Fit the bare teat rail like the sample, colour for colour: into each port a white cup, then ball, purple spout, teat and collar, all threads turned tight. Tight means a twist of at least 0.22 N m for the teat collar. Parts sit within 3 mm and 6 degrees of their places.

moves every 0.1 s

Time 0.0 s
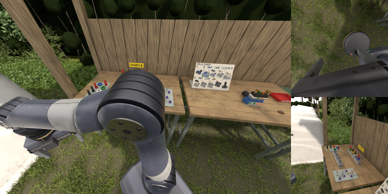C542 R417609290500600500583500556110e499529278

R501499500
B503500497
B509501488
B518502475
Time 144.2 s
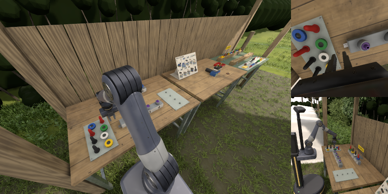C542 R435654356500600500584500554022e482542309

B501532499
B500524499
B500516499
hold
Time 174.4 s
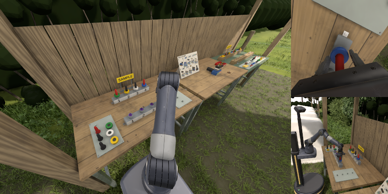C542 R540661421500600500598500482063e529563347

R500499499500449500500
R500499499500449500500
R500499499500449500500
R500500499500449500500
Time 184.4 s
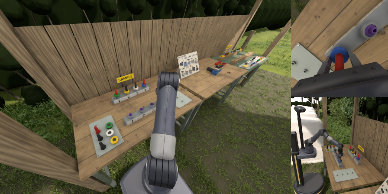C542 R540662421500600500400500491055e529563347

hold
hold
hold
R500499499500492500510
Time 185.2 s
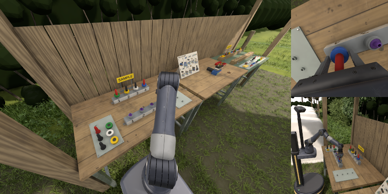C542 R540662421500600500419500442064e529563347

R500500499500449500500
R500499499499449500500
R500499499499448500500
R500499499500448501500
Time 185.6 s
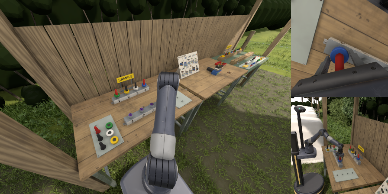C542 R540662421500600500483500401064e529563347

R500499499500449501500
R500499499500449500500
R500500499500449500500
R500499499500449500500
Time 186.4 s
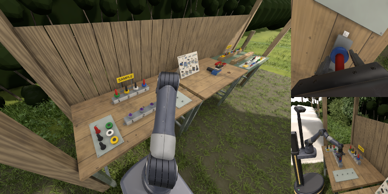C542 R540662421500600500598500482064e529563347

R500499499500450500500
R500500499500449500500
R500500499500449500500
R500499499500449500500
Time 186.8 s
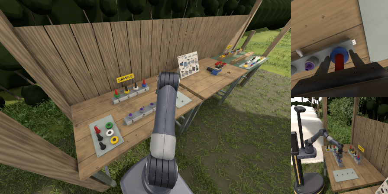C542 R540662421500600500583500556064e529563347

R500499499500449500500
R500499499500449500500
R500499499500449500500
R500499499500448500500
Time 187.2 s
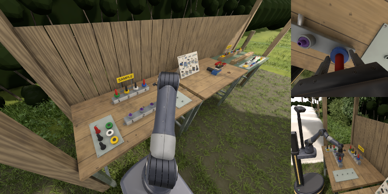C542 R540662421500600500519500598064e529563347

R500499499500452500500
R500499499500471500500
hold
hold
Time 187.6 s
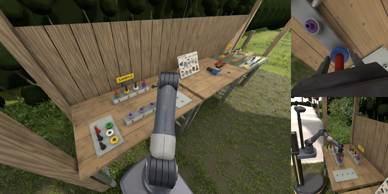C542 R540662421500600500483500599064e529563347

R500499500500500501500
hold
hold
R500500498500507499483
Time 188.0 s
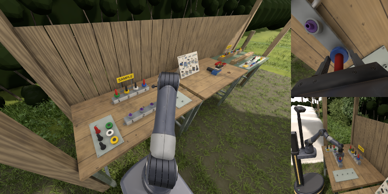C542 R540662421500600500484500599064e529564347

R500500498500516499500
R499499499501531500500
R500499499501544500500
R500499499501549500500
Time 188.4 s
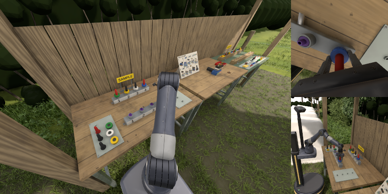C542 R540662421500600500536500593055e529564347

R500499499501551500500
R500499499501551500500
R500499499501551499500
R500499499500552499500
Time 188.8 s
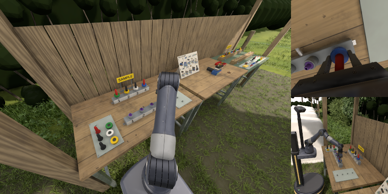C542 R540662421499600500591501542055e529564347

R500499500500552499500
R500499500500551499500
R500499499500551499500
R500499499500551499500
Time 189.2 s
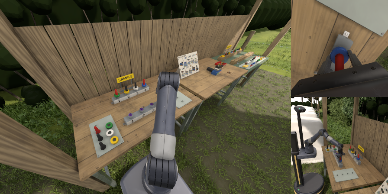C542 R540662421499600500594501465055e529563347

R500499499500551499500
R500499499500551499500
R500499499499551499500
R500499499499551499500
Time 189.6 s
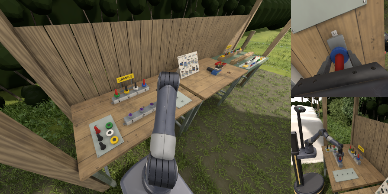C542 R540662421499600501543501410055e529563347

R500499499499550499500
R500499499499542499500
R500499499499534499500
R500499499499531499500
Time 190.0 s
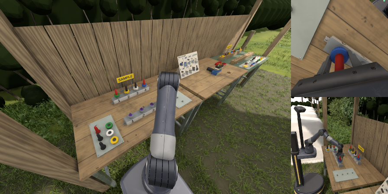C542 R540662421500600501484501401055e529563347

R500499499499530500500
R500499499499529500500
R500499499499529500500
R500499499499531500500
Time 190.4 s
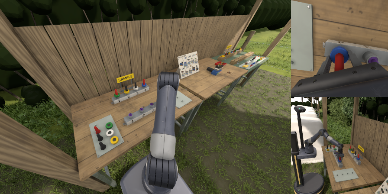C542 R540662421500600500445500416056e529563347

R501499499500530500500
R501499499500520500500
R500499499500509500500
hold
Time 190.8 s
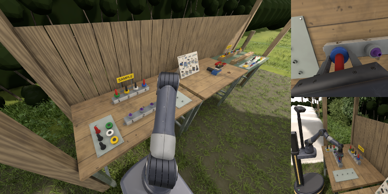C542 R540662421500600500428500431055e529564347

hold
R500499499500513500500
R500499499500523500500
R500499499500517500500
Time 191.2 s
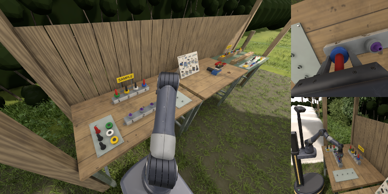C542 R540662421500600500417500445056e529564347

hold
hold
R500499499500503500510
R500499499500503500508
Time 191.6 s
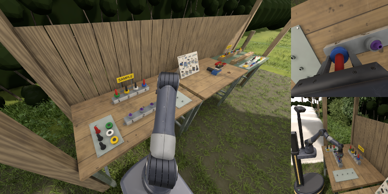C542 R540662421500600499415500447060e529564347

hold
hold
R500498499
R500496499
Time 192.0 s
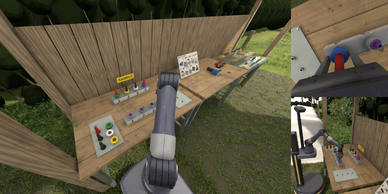C542 R540662421500600499414500449063e529564347

R500492499
R500486499
R500479499
R500471499
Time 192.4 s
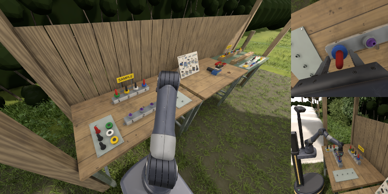C542 R540655421500600499414500449063e529561346

R498465498500499500500
R494462495500498500500
R489462491500497500500
R482466485500495500500
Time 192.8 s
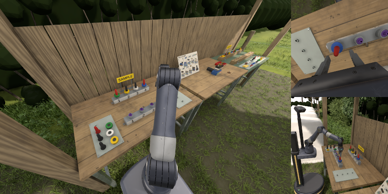C542 R536639419500600500416500445063e527555340

R475472480500493500500
R467480475500491500500
R461486471500490500500
R458492468500489500500
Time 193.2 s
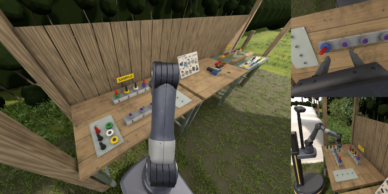C542 R521631408501600500425501434063e520545329

R457497468500488500500
R458501468499488501500
R458504468499488501500
R458506469500489500500
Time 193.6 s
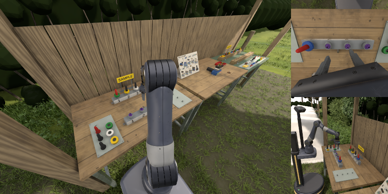C542 R502632394500600500438500421063e513538319

R458508469500489500500
R459509469500489501500
R459511469500488501500
R459512470500488500500
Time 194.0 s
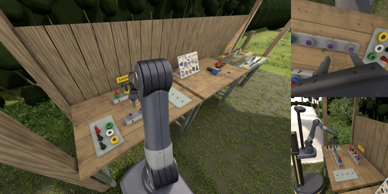C542 R476634380501600500454501411063e500533312

R458512469499489500500
R460512469499489501500
R460514470500489501500
R460514470500489500500
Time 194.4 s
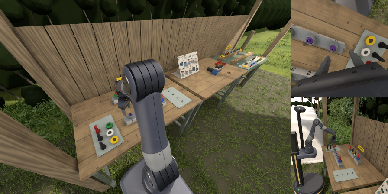C542 R466643367501600500468500405063e501535308

R459514469500489500500
R459514470500489501500
R460514470499489501500
R460515470499488501500
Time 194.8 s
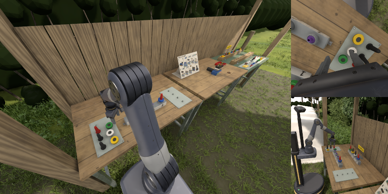C542 R447649354501600500485500401063e493536306

R459515470500488501500
R461513471500489500500
R462512472500490500500
R467510475500491501500
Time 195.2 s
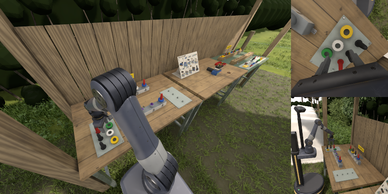C542 R430655341501600500502500400063e482540304

R472508479500492501500
R478505483499494501500
R483503487499495501500
R489501491500496500500
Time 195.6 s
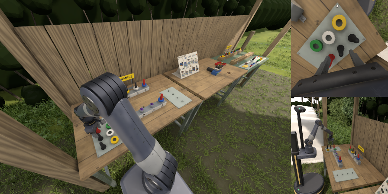C542 R420657334500600500511500401063e475543302

R493501494500498500500
hold
hold
hold
hold
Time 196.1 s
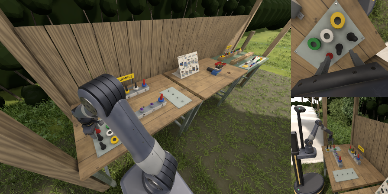C542 R419658333500600500512500401063e474543302

hold
R503499501
hold
hold
hold
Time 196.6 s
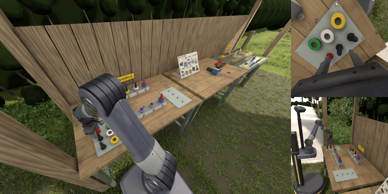C542 R419658333500600500512500401063e474543302

R501502500500500500469
R501507501
R501514501
R501519501
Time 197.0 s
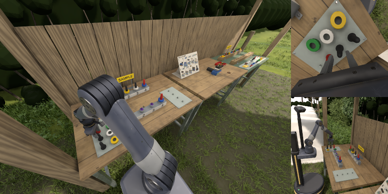C542 R419662334501600500512500401037e473545303

R501521500
R501521500
R501516500
R501509500
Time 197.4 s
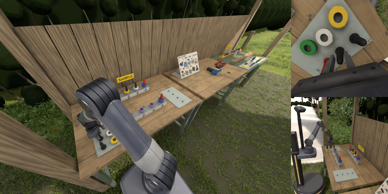C542 R419670334501600500512500401032e468548305

hold
R501500500
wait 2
R501499499500500501485
hold
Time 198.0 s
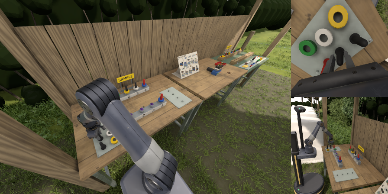C542 R419671334500600500512500401027e468549306

R501500500
hold
R501500500500500500494
hold
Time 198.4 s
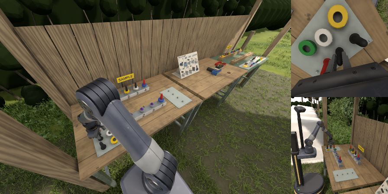C542 R419671334500600500512500401019e468549306

hold
hold
R501498501
R501495501500500500496
R502488501500500500509
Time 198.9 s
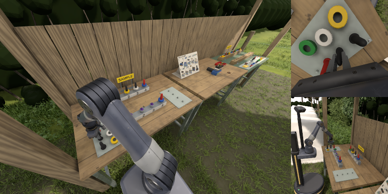C542 R419670334500600500512500401017e468549306

R502481501
R506478503500498500500
R512475508500496500500
R521475514500492500500
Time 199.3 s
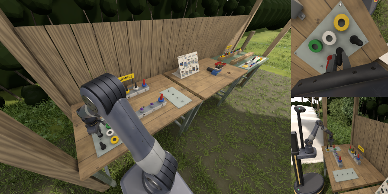C542 R423660336500600500517500401018e474544304

R529477521500488500500
R536480526500485500500
R541483529500483500500
R542485530500482499500
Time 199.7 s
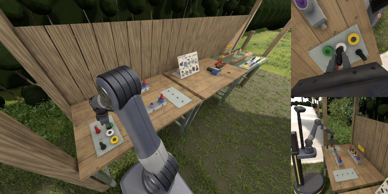C542 R439652348500600500540500408018e485539305

R543487531500482499500
R543490531500482500500
R544491532501481500500
R544492532501481500500
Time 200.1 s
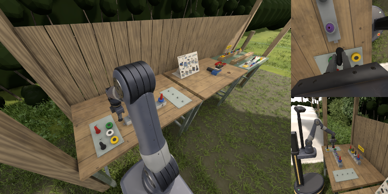C542 R457647362500600500564500423018e495536307

R543493531500482499500
R543494532500481499500
R543495532500481500500
R544496532500481500500
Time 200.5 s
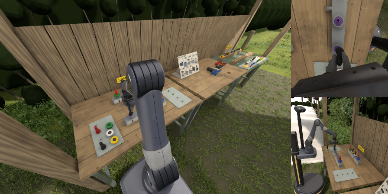C542 R476645376499600499583500444018e502537312

R544496531501481500500
R543497532501481500500
R543498531500482499500
R543498531500482499500
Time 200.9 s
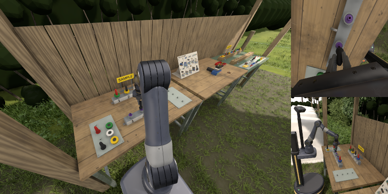C542 R495644390500600500595500469018e509539319

R541498530500482500500
R538499528500483500500
R534500524501485499500
R528500520501488499500
